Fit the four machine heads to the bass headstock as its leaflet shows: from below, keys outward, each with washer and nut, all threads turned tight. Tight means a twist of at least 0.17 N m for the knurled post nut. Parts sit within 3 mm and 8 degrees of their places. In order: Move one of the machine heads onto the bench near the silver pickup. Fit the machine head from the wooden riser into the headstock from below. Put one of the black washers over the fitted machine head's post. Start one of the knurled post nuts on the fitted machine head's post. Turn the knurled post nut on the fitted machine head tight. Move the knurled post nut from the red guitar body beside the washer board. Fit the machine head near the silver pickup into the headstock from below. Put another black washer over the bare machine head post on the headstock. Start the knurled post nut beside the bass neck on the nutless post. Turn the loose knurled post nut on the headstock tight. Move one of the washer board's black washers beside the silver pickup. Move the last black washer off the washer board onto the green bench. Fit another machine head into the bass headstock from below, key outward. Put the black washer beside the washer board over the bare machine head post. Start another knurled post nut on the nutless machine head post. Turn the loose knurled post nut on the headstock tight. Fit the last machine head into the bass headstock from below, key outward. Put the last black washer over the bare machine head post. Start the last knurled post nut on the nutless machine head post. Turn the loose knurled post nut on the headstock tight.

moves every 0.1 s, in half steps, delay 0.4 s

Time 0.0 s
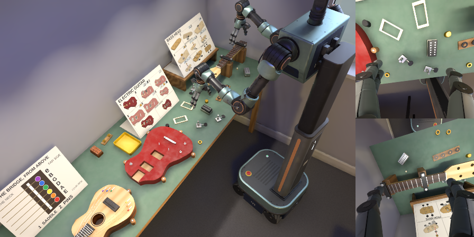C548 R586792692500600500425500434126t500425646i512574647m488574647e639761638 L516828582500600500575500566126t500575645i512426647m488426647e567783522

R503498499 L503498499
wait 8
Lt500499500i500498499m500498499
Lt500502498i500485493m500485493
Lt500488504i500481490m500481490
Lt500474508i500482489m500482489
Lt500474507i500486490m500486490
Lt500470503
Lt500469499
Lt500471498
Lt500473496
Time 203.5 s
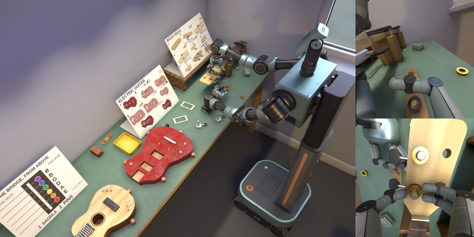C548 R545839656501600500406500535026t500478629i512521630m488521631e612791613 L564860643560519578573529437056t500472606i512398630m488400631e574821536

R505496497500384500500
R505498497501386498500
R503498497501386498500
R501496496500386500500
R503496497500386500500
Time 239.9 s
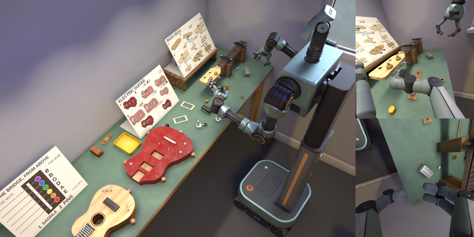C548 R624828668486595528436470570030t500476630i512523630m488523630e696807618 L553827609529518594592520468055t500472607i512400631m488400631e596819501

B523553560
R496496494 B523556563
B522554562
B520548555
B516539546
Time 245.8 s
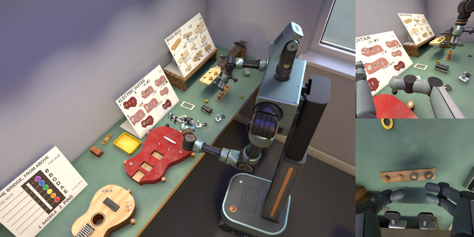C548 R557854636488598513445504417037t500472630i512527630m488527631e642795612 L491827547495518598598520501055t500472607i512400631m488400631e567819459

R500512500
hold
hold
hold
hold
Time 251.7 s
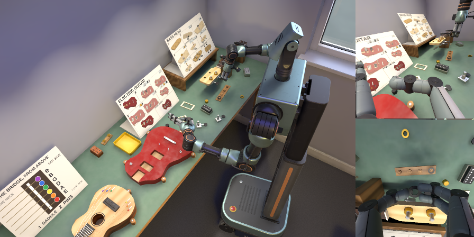C548 R562836640494599512446507416016t500481630i512513630m488515631e645774626 L491827547496518598598520501055t500472607i512400631m488400631e567819459

R559562572487508494500
R548556572489510501500
R537550573494510506500
R528542568499506510500
R521534557505502510500
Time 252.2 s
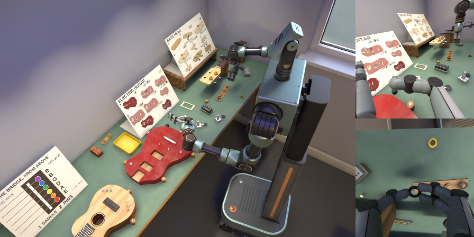C548 R579853657508600501444505418016t500481630i512513630m488515631e645777624 L491827547496518598598520501055t500472607i512400631m488400631e567819459

R516524543508500507500
R513518532
R508520520506498502500
R505524510
R503528503
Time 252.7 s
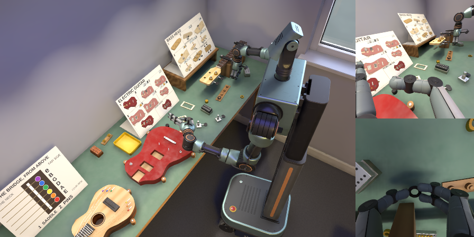C548 R587865674502600497439499421016t500481630i512513630m488515631e640783623 L491827547495518598598520501055t500472607i512400631m488400631e567819459

R503526499
R501518498
R501510498
R501504498
hold
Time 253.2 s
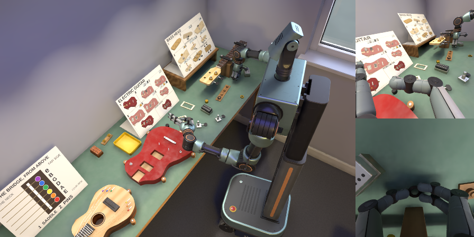C548 R588872679500600500440500420016t500481630i512513630m488515631e637787621 L491827547495518598598520501055t500472607i512400631m488400631e567819459

hold
Rt500503498i500499500m500496498
Rt500501499m500498499
Rt500499500i500501500m500501500
Rt500498500i500502500m500502500
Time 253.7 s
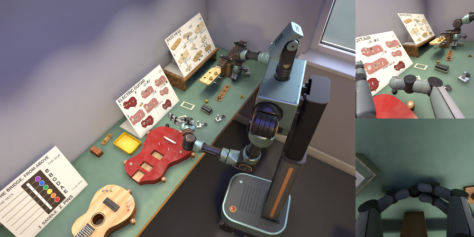C548 R588875679500600500440500420016t500481630i512513630m488515631e635789620 L491827547496518598598520501055t500472607i512400631m488400631e567819459

Rt500497500i500504500m500504500
Rt500494500i500508500m500507500
Rt500493500i500510500m500509500
Rt500495500i500508500
Rt500498500i500505500
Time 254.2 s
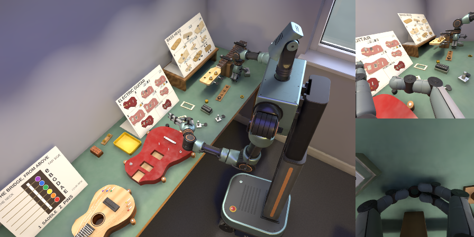C548 R588875679500600500440500420018t500480630i512514631m488516631e635789620 L491827547496518598598520501055t500472607i512400631m488400631e567819459

hold
hold
hold
hold
R501484496
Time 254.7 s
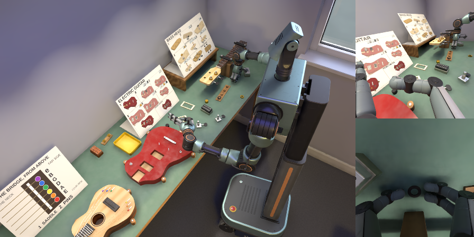C548 R588875679500600500440500420035t500473630i512525631m488525631e635789620 L491827547496518598598520501055t500472607i512400631m488400631e567819459

R501468496
R503458499
R503456499
R499462496
R498470493
R494480487499498497500
R490486480499496497500
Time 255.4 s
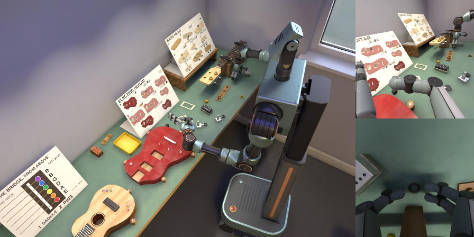C548 R588870679500600500440500420035t500473630i512525631m488526631e638786622 L491827547496518598598520501055t500472607i512400631m488400631e567819459

R478488463499492496500
R470486444501490492500
R461482420502492488500
R457476398501494484500
R458468390503504484500
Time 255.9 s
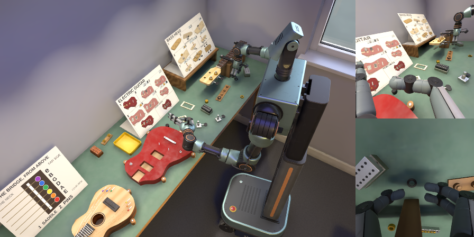C548 R587863677502600500441501419035t500473630i512525631m488526631e640782623 L491827547496518598598520501055t500472607i512400631m488400631e567819459

R455460391504516489500
R447448403504524499500
R435438416505528510500
R432432430505526516500
R435430441504522520500
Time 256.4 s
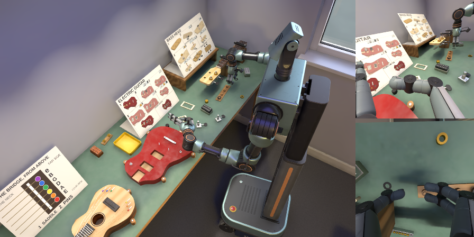C548 R577858655513599501445508417035t500473630i512525631m488526631e639789619 L491827547495518598598520501055t500472607i512400631m488400631e567819459

R444434452504518520500
R455444462505512516500
R469458471504508514500
R478468478503506511500
R488478486500504506500
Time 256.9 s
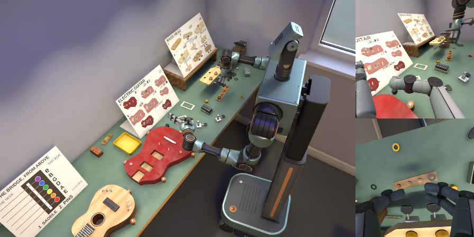C548 R560842635505600504428506431035t500473630i512525631m488526631e634796614 L491827547496518598598520501055t500472607i512400631m488400631e567819459

R491484489501502504500
R494496492501502503500
R498506493
R499522496
R501538498498500499500
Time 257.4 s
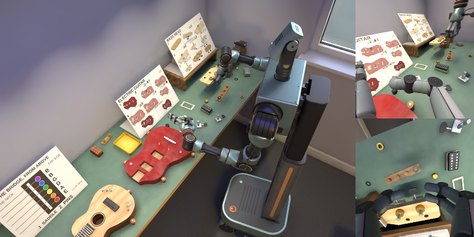C548 R551832628494600508422500437035t500473630i512525631m488526631e630797614 L491827547496518598598520501055t500472607i512400631m488400631e567819459

R503548497499502497500
R503550497
R501552498501500498500
R501554498
R503554499499500497500
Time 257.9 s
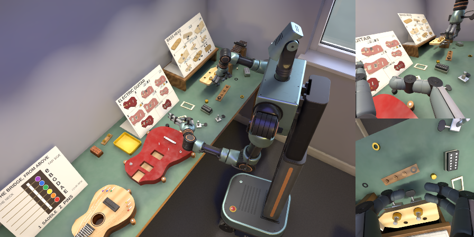C548 R550836627493599507421499438035t500473630i512525631m488526631e629801610 L491827547496518598598520501055t500472607i512400631m488400631e567819459

R503552499
R501552498
R500548500501502498500
R500542500
R500528500
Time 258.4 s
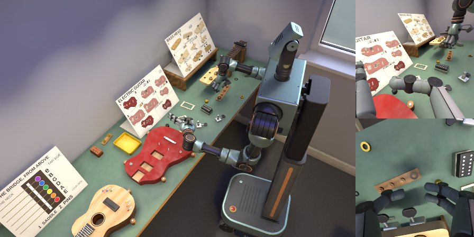C548 R550851627495600507421500439035t500473630i512525631m488526631e629807602 L491827547495518598598520501055t500472607i512400631m488400631e567819459

R503516499500500500500
hold
hold
hold
hold
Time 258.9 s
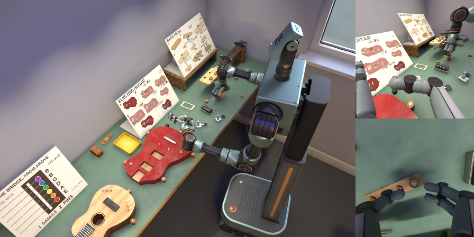C548 R550863627497600506421501439035t500473630i512525631m488526631e627810597 L491827547495518598598520501055t500472607i512400631m488400631e567819459

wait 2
R500510500498500499500
R499522502
R499526502
R500526500
R501522498500500500500
R503516499
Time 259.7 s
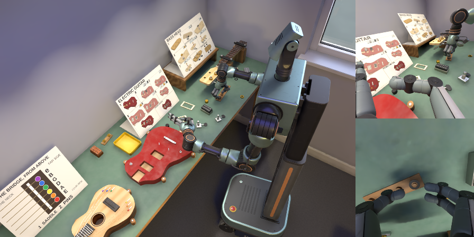C548 R550865627497600506421501439035t500473630i512525631m488526631e627811596 L491827547496518598598520501055t500472607i512400631m488400631e567819459

R501506498
hold
hold
R503498499
hold
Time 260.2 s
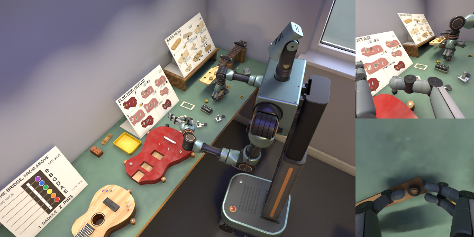C548 R550872628498600505421501439035t500473630i512525631m488526631e625812594 L491827547496518598598520501055t500472607i512400631m488400631e567819459

hold
Rt500508500i500495500m500494500
hold
Ri500495500m500494500
Ri500495500m500494500
Ri500495500m500494500
Rt500501500i500495500m500494500
Rt500503500i500495500m500494500
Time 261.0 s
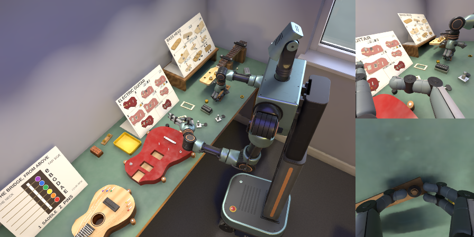C548 R550872628497600505421501439026t500479630i512522631m488522631e625812594 L491827547496518598598520501055t500472607i512400631m488400631e567819459

Rt500498500i500495500m500500499
Rt500500499i500499500m500498499
Rt500503498i500499499m500498499
R501494498t500502498i500501499m500498499
R501482498t500503499i500499499m500497499
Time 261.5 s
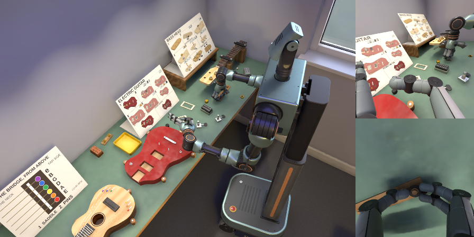C548 R550872628497600505421501439017t500481630i512516631m488515632e625812594 L491827547496518598598520501055t500472607i512400631m488400631e567819459

R501466496
R502452494i500499500
R502444494501500503500
R501440496
R501438496501498503500
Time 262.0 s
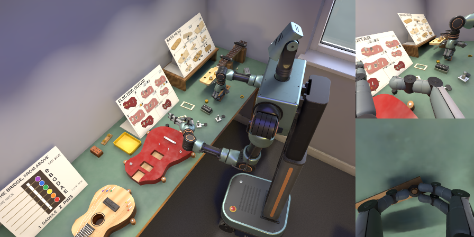C548 R550870628498600505420501439015t500482629i512514630m488513631e625812594 L491827547496518598598520501055t500472607i512400631m488400631e567819459

R501438498501498503500
R503440499501500503500
R501438498
R501440496501500503500
R503440497
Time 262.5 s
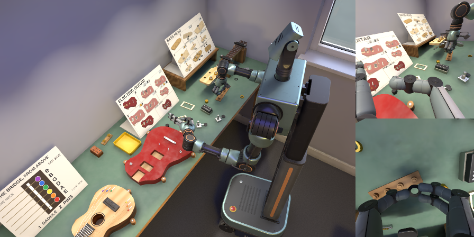C548 R550856627496600506421500439015t500482629i512514630m488513631e628808600 L491827547496518598598520501055t500472607i512400631m488400631e567819459

R503446499499498502500
R500452500499498502500
R504464501
R509476505500496500500
R515492511498492499500
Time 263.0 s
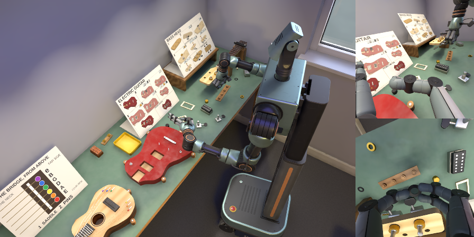C548 R550841627494600507421500439015t500482629i512514630m488513631e630803608 L491827547496518598598520501055t500472607i512400631m488400631e567819459

R519512519494488498500
R529532528487482496500
R542548539480478496500
R554562549480484498500
R562570556486498498500
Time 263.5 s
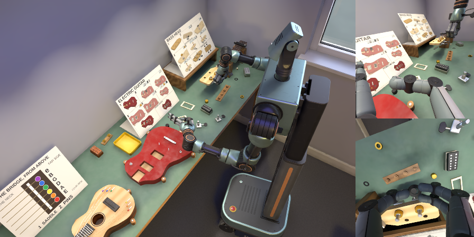C548 R552833628493600506423499436015t500482629i512514630m488513631e632796615 L491827547496518598598520501055t500472607i512400631m488400631e567819459

R569572560495510496500
R573570561501514496500
R572560557507514498500i500498499m500496498
R571552553509512497500t500503499
R561538545508510496500
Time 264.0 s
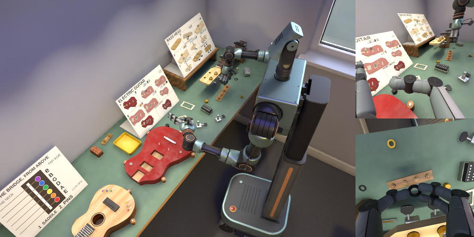C548 R563847640496600491431491428015t500482629i512514630m488513631e641785621 L491827547496518598598520501055t500472607i512400631m488400631e567819459

R550528535508508496500m500497499
R538520527507504498500
R529514520505504497500
R521514513504504499500
R515520507
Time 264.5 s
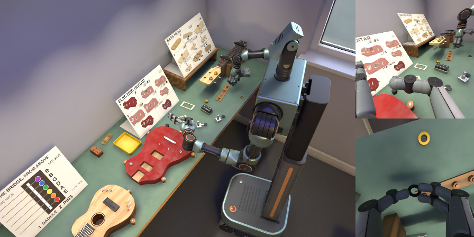C548 R581863655499600495423496436015t500482630i512514630m488513630e649778622 L491827547496518598598520501055t500472607i512400631m488400631e567819459

R510524503503500499500
R504528499
R501524498
R501518496
R501508498
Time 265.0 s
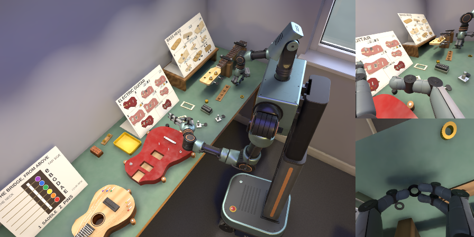C548 R589869660500600499421499439015t500482630i512514630m488513631e650778622 L491827547496518598598520501055t500472607i512400631m488400631e567819459

hold
hold
hold
Rt500502499i500499499m500499499
Rt500498500i500504500m500504500
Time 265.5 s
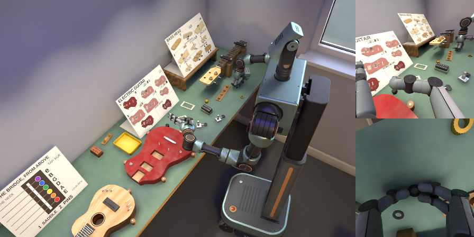C548 R589875661500600500421500438015t500482630i512514630m488513631e648785618 L491827547496518598598520501055t500472607i512400631m488400631e567819459

Rt500493500i500510500m500511500
Rt500491501i500511500m500512500
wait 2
Rt500498501
Rt500499500
Rt500500499
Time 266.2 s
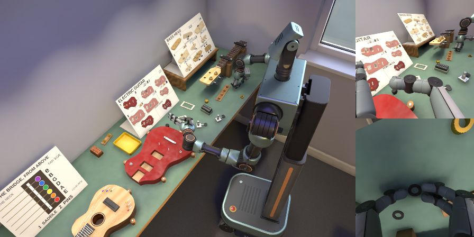C548 R589875661500600500421500438028t500476630i512522630m488521631e648785618 L491827547496518598598520501055t500472607i512400631m488400631e567819459

hold
R501488498
R501472498
R503462499
R503460499
R501462496
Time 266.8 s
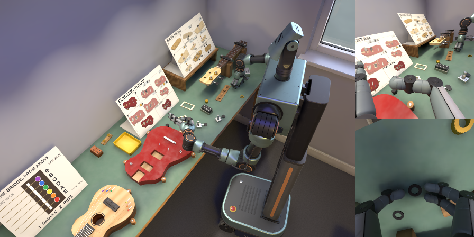C548 R589875661501600500421500438035t500473629i512526630m488525630e648785618 L491827547496518598598520501055t500472607i512400631m488400631e567819459

R499470496
R498480493498502499500
R498488487498504499500
R493496475497506501500
R488504460496510501500
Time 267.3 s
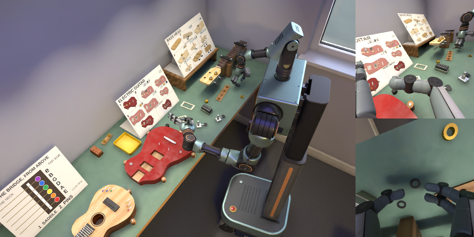C548 R589866661500600500421501438035t500473629i512526630m488525630e651775623 L491827547496518598598520501055t500472607i512400631m488400631e567819459

R479510441492518498500
R471512421491524495500
R464512404493530496500
R457508392493534496500
R453502386495540496500
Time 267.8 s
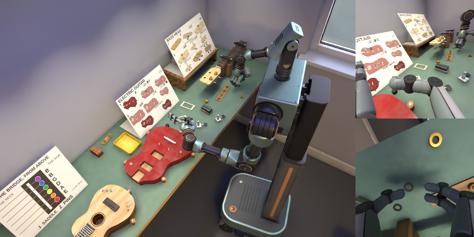C548 R587865654501600497417499444035t500473629i512526630m488525630e651773624 L491827547496518598598520501055t500472607i512400631m488400631e567819459

R449498385497546495500
R449492393499552496500
R447486399503558497500
R449484406505562497500
R451482411506568500500
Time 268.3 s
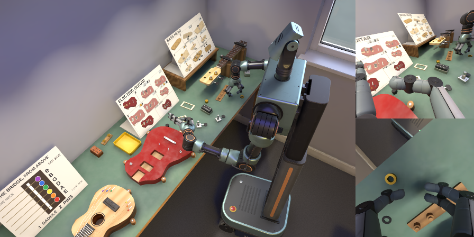C548 R576868628503600491404500472035t500473629i512526630m488525630e649791612 L491827547495518598598520501055t500472607i512400631m488400631e567819459

R455480418506574500500
R463480427507576498500
R467482434505574497500
R470484442505572497500
R480486451505562497500
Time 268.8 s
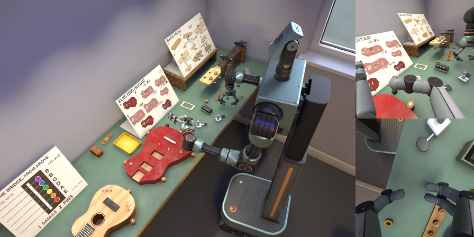C548 R562864603500600493404502529035t500473629i512526630m488525630e640811589 L491827547496518598598520501055t500472607i512400631m488400631e567819459

R487490462505550497500
R492492472503538499500
R495494482501528498500
R499496491501514498500
hold
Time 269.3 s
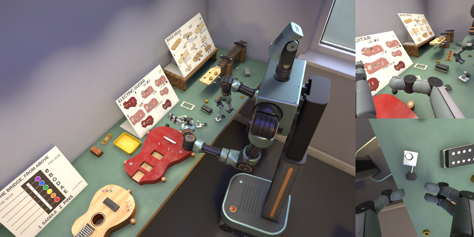C548 R554860587499600499440501580035t500473629i512526630m488525630e627820562 L491827547495518598598520501055t500472607i512400631m488400631e567819459

hold
hold
hold
hold
hold
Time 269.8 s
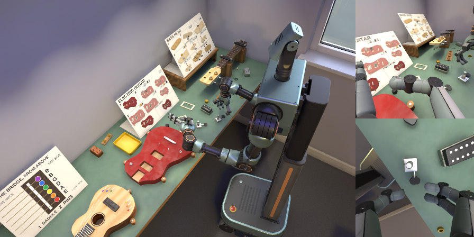C548 R553860584501600500454501589035t500473629i512526630m488525630e623820554 L491827547496518598598520501055t500472607i512400631m488400631e567819459

hold
hold
hold
R502500501
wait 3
R503514499t500497500i500503500m500503500
R503532499501502503500
R503546499
R503550499
R503546499
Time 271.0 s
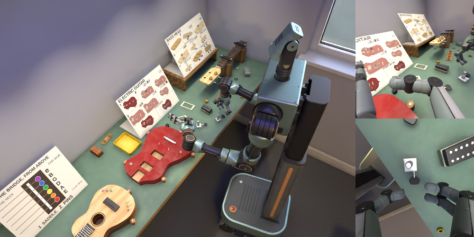C548 R553860584501600500454501589035t500473629i512526630m488525630e624820555 L491827547496518598598520501055t500472607i512400631m488400631e567819459

R503536499
R501526498
R501516498
R503506499
hold
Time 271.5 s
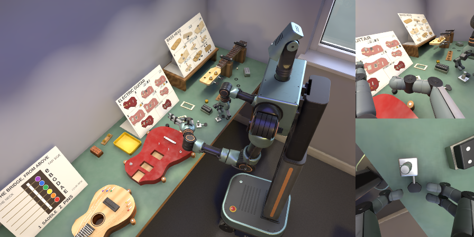C548 R553871584500600500455500589041t500470629i512528630m488528631e626820554 L491827547496518598598520501055t500472607i512400631m488400631e567819459

hold
Rt500511500i500492500m500492500
Rt500514500i500488500m500488500
Ri500488500m500488500
R500500500t500499499i500499499m500499499
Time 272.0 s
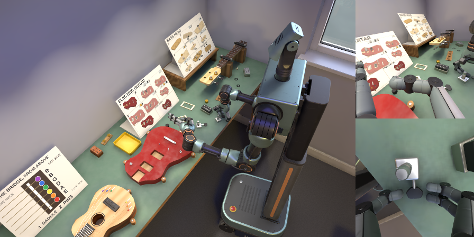C548 R553875584500600500455500589041t500470629i512528630m488528630e626820554 L491827547496518598598520501055t500472607i512400631m488400631e567819459

Rt500504496i500496497m500496497
Rt500510493i500492495m500492495
Rt500512493i500491495m500491495
Rt500514494i500488496m500488496
R503494499i500488496
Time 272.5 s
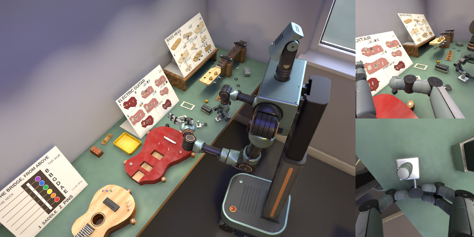C548 R553875584500600500455500589024t500479629i512520630m488520630e626820554 L491827547496518598598520501055t500472607i512400631m488400631e567819459

R503484499
R503472499m500488495
R501462498i500487494
R500460500
R500464500
